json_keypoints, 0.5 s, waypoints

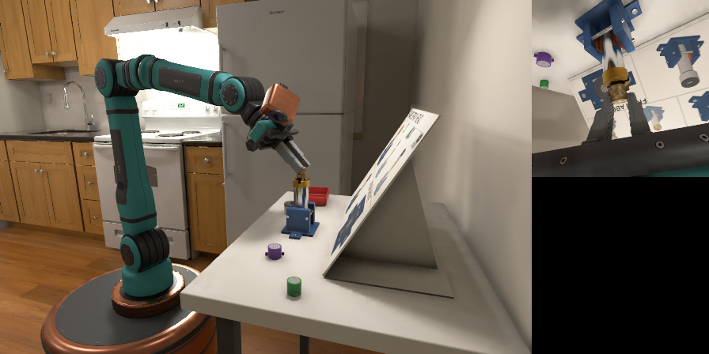R 602 -363 150, 60 -40 -69, 55 83 0, 20. Camera 566 -1076 285, -6 97 -22, 100 5 -2
{"arm": {"points": [529.5, -314.5, 232.6, 590.4, -379.3, 149.6, 612.8, -345.7, 149.7]}}

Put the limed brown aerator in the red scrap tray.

{"arm": {"points": [540.6, -248.9, 261.1, 613.1, -297.6, 178.1, 622.4, -279.5, 178.2]}}
